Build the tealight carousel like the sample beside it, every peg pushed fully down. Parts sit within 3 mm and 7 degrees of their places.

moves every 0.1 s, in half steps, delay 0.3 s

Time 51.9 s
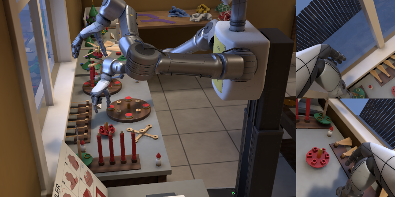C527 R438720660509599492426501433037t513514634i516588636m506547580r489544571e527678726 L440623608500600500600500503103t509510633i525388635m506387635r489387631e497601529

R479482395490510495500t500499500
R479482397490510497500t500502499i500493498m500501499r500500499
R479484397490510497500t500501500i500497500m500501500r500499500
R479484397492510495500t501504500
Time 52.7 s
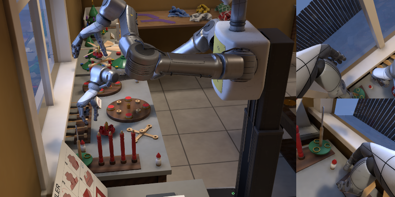C527 R429713617517596478417501444019t514525634i517573636m507547580r489543571e511679695 L440623607500600500600500503103t509510633i525388635m506387635r489387631e497601529

R479494399490510497500i500501500
R481498403492510499500
R484504417494508500500
R488510439496504500500
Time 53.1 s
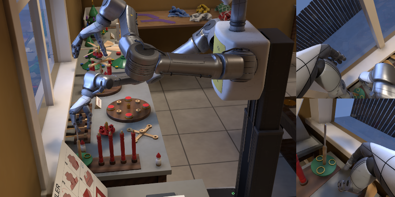C527 R424710595519593470414501450017t515527634i516573636m507547580r489544571e506676677 L440623607500600500600500503103t509510633i525388635m506387635r489387631e497601529

R494510464
R499504488498502502500
R502500500
hold
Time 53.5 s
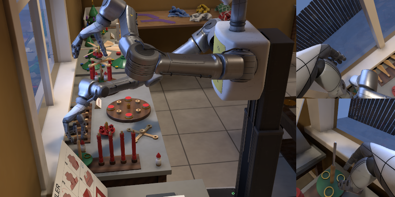C527 R420711577519592465411501454017t515528634i516574636m507548580r489544571e504672661 L440623607500600500600500503103t509510633i525388635m506387635r489387631e497601529

hold
hold
hold
R502498506
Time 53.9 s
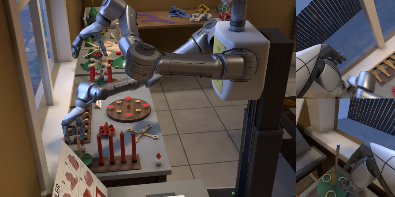C527 R420712575518591464411500454017t515528634i516574636m507548580r489544571e504671659 L440623607500600500600500503103t509510633i525388635m506387635r489387631e497601529

hold
hold
hold
hold
R510518493
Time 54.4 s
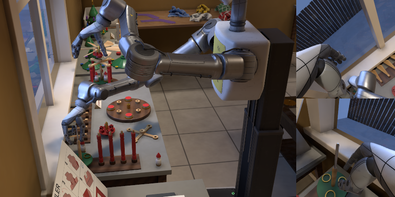C527 R420712576518591464411500454017t515528634i516574636m507548580r489544571e504672659 L440623607500600500600500503103t509510633i525388635m506387635r489387631e497601529

R515538485
R517550479500500498500
R515548479
R513542483
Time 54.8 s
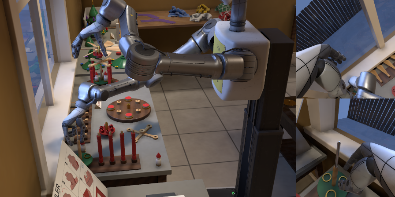C527 R421715575518591464411500454017t515528634i516574636m507548580r489544571e504672659 L440623607500600500600500503103t509510633i525388635m506387635r489387631e497601529

R511530489
R506514496
hold
hold
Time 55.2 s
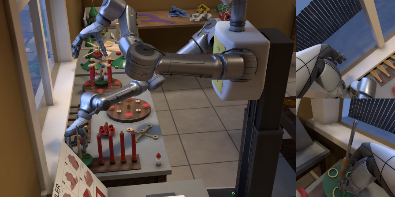C527 R423725571519591464411501454017t515528634i516574636m507548580r489544571e507674654 L440623607500600500600500503103t509510633i525388635m506387635r489387631e497601529

hold
Rt501503500i500496500
Rt501504500i500494500
Rt501504500i500494500
Rt500503501i500494500
Rt500503501i500494500
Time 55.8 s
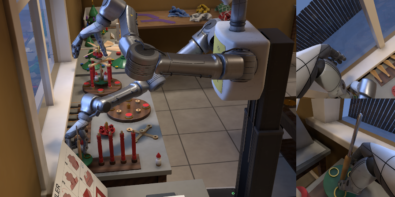C527 R423726570519591464411501454016t515528634i516573636m507547580r489544571e507675653 L440623607500600500600500503103t509510633i525388635m506387635r489387631e497601529

Rt501504500i501494500
Rt501506500i501494500
Rt501506500i501494500
Rt500504499i500496499
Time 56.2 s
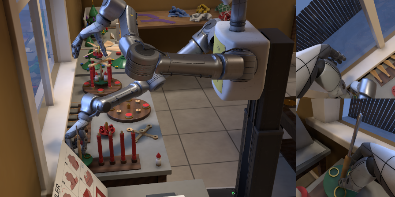C527 R423726570519591464411501454007t516533635i517565636m507547580r489544571e507675653 L440623607500600500600500503103t509510633i525388635m506387635r489387631e497601529

R504498502t500507497i501491496m500500498r500500498
Rt501512496i502488495m500500496r500500497
Rt501512496r500500497
R504488502t501513496i502488496m500500497r500500497
